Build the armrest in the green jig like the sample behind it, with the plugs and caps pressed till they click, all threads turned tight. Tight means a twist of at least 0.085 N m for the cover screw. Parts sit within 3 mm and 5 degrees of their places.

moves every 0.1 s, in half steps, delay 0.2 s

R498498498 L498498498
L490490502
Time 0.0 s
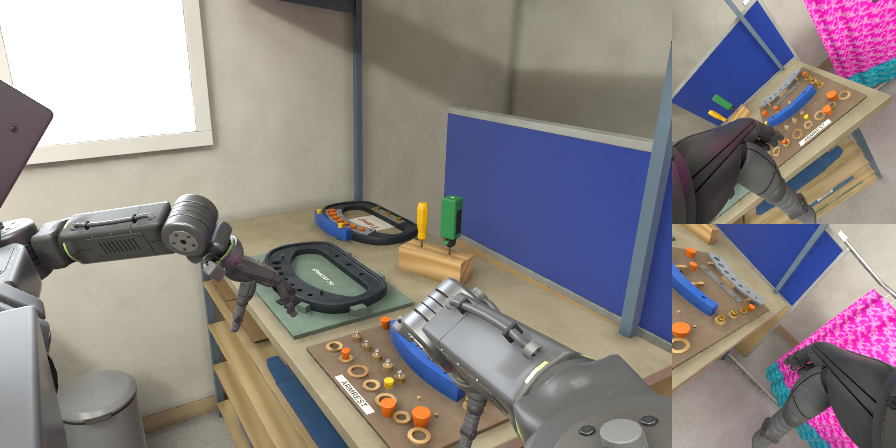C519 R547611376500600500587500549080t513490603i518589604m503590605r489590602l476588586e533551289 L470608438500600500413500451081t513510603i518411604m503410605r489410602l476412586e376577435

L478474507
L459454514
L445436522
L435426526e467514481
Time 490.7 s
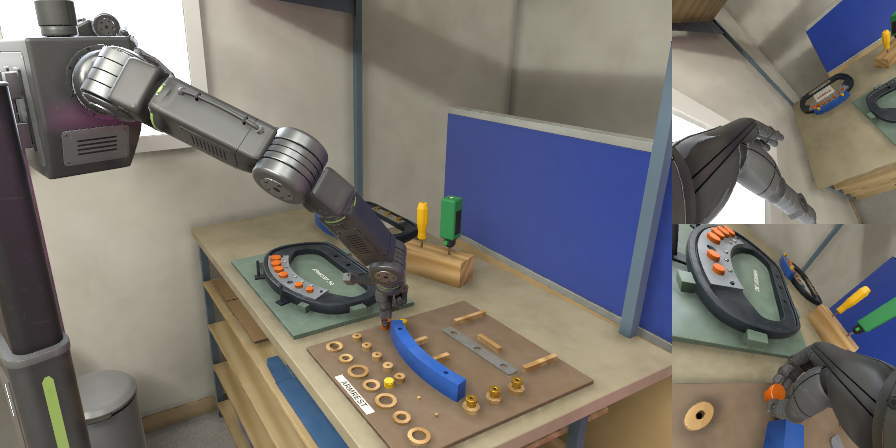C519 R525645502500600500518500598017t512522605i520551605m505553605r492534556l482533550e483548448 L371532633501600500426501433081t513510603i518411604m503410605r489410602l476412586e288520597

Rm500497499l501500498
Rt501508498i499494498r500500498l501500498
Rr500500498
Rm500496498r500500498l500500498
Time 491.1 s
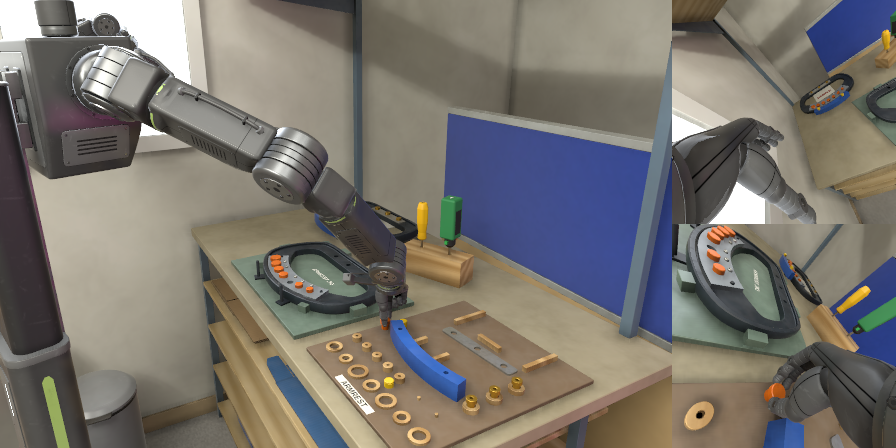C519 R525645502500600500518500598015t512523604i521551606m506553605r492534553l482533548e483548448 L371532633501600500426501433081t513510603i518411604m503410605r489410602l476412586e288520597

Rr500500498l500500498
Rt502509498r500500498
Rm499497499r500500498l500501498
R498486498r500501498
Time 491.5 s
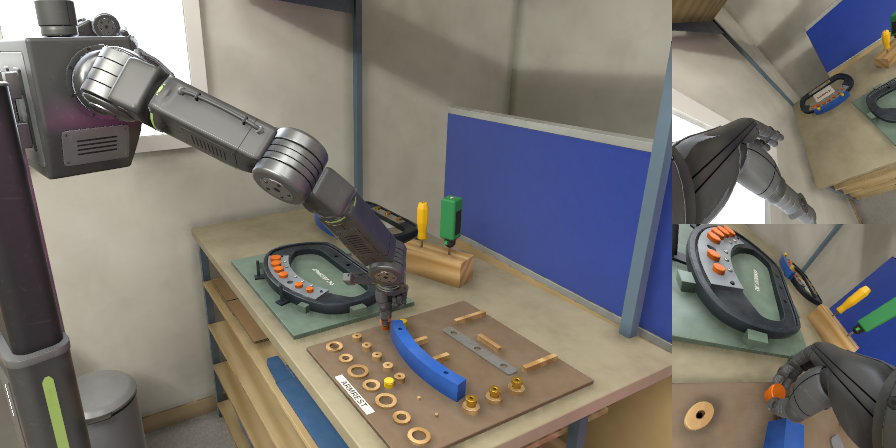C519 R525645502500600500518500598015t512523604i520550606m506552605r492533550l482533545e483548448 L371532633501600500426501433081t513510603i518411604m503410605r489410602l476412586e288520597

R498462500
R490436508t501510497l500501499
R473416519500502500500r500501499
R448414540500504500500t501511497i499494498m500496499
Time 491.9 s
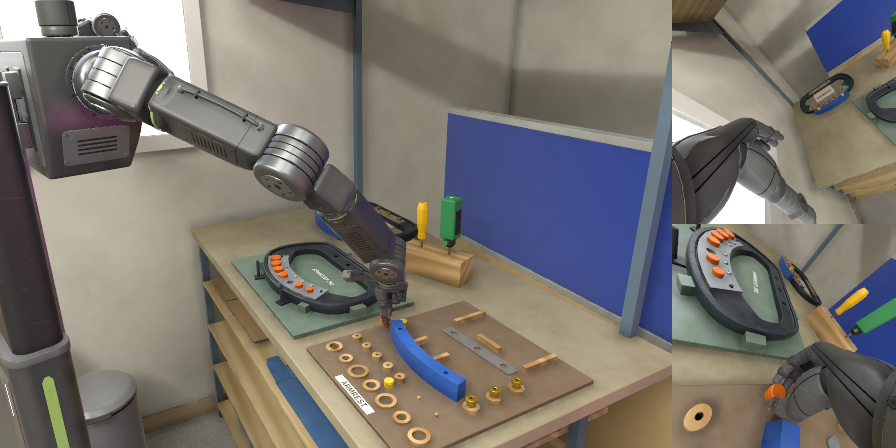C519 R525641502500600500518500598015t512523604i520550606m505552605r492534548l482534544e484544446 L371532633501600500426501433081t513510603i518411604m503410605r489410602l476412586e288520597

R422424561t502511497
R403440576500506502500i498493498r499501499
R393456584500506502500 L498500500
R389470584500508502500e525436579
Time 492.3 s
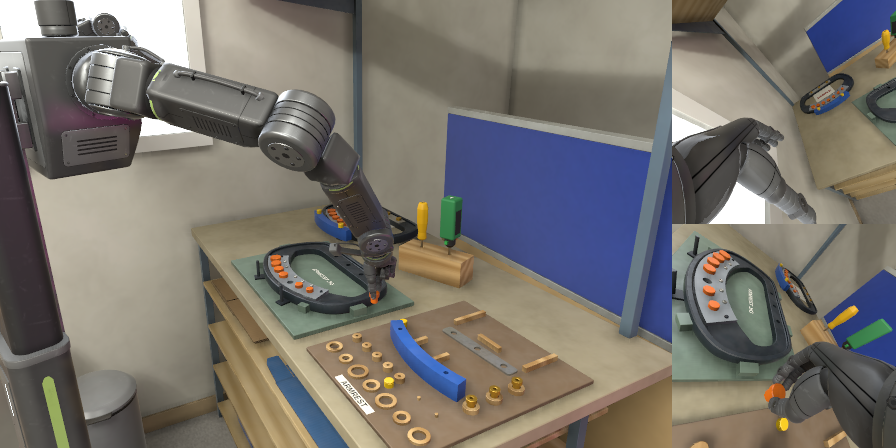C519 R514628512500600500521500598015t512524604i520550606m505552605r492535547l482535543e487530445 L371532633501600501426501433081t513510603i518411604m503410605r489410602l476412586e288520597

R387482584500508500500
R387494582498508500500
R383502584498508500500e507510574
R383508588498506496500e501534574
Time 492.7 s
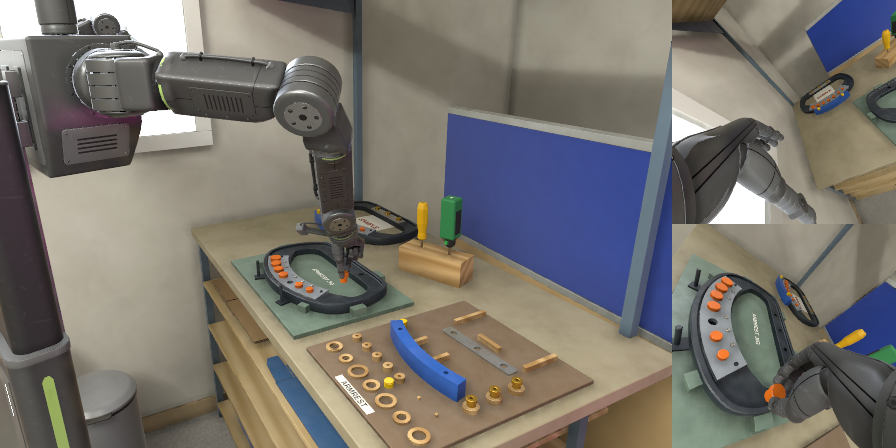C519 R499625524500600500524499597015t512524604i520550606m505552605r491536547l482535543e491522458 L371532633501600500426501433081t513510603i518411604m503410605r489410602l476412586e287519597

R381514590494506488500e495558574
R385522588493506478500e489572580
R391532582491506472500e479590585
R407538567491504468500e469600577
